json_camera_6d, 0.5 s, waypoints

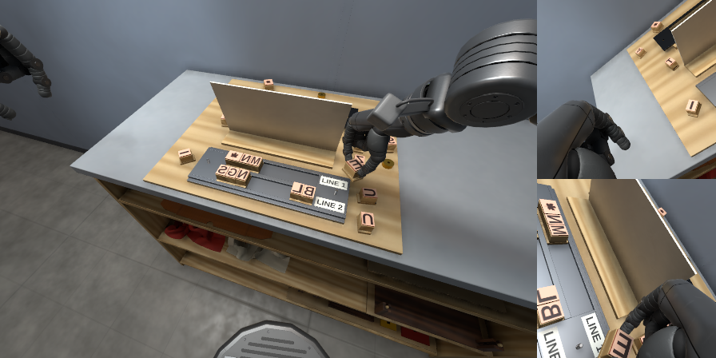R 165 -30 412, 0 68 73, -35 -68 64, 15, tips 15 26 124, 16 66 125, 7 45 62, -10 42 56, -22 42 51. L -353 -115 314, 2 63 77, -29 74 -60, 25, tips 15 -19 124, 15 -75 125, 6 -43 74, -10 -40 66, -21 -39 59. Base. Head 7 42. Camera 1270, -2 -63 -78
{"right": {"position": [0.165, -0.030, 0.412], "rotation": [-0.938, 0.253, -0.237, -0.347, -0.684, 0.642], "gripper": 0.015, "thumb": [0.015, 0.026, 0.124], "index": [0.016, 0.066, 0.125], "middle": [0.007, 0.045, 0.062], "ring": [-0.010, 0.042, 0.056], "little": [-0.022, 0.042, 0.051]}, "left": {"position": [-0.353, -0.115, 0.314], "rotation": [0.957, 0.213, -0.194, -0.288, 0.743, -0.604], "gripper": 0.025, "thumb": [0.015, -0.019, 0.124], "index": [0.015, -0.075, 0.125], "middle": [0.006, -0.043, 0.074], "ring": [-0.010, -0.040, 0.066], "little": [-0.021, -0.039, 0.059]}, "base": [0.000, 0.000, 0.000], "head": [0.120, 0.739]}

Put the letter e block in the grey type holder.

{"right": {"position": [0.051, -0.023, 0.420], "rotation": [-0.976, -0.168, 0.139, 0.216, -0.655, 0.724], "gripper": 0.000, "thumb": [0.016, 0.036, 0.122], "index": [0.016, 0.057, 0.122], "middle": [0.007, 0.044, 0.063], "ring": [-0.010, 0.041, 0.057], "little": [-0.022, 0.042, 0.050]}, "left": {"position": [-0.353, -0.115, 0.314], "rotation": [0.957, 0.213, -0.195, -0.288, 0.743, -0.604], "gripper": 0.025, "thumb": [0.016, -0.019, 0.124], "index": [0.015, -0.075, 0.125], "middle": [0.006, -0.043, 0.074], "ring": [-0.010, -0.041, 0.066], "little": [-0.021, -0.039, 0.059]}, "base": [0.000, 0.000, 0.000], "head": [0.120, 0.739]}
